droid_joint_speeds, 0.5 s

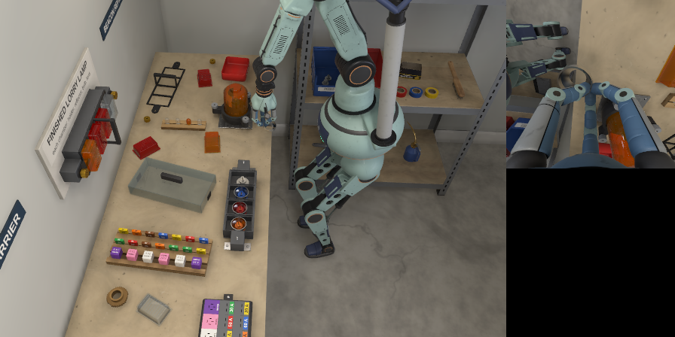R joints -4 13 138 -3 21 37, 302 17 90, 0 -1 -100, 86 -51 0, 0, tips 0 -8 146, 6 4 145, -6 3 146. Torso joints 271. Base. Camera 506 1306 1323, -8 -65 -76, -99 12 0

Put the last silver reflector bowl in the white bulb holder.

[-0.54, 0.22, -0.42, -0.15, 0.22, 0.13, 1.00, 0.000, 0.000, 0.000, 0.000, 0.000, 0.000, 0.000, 0.000, 0.000, 0.000, 0.000, 0.000, 0.000]
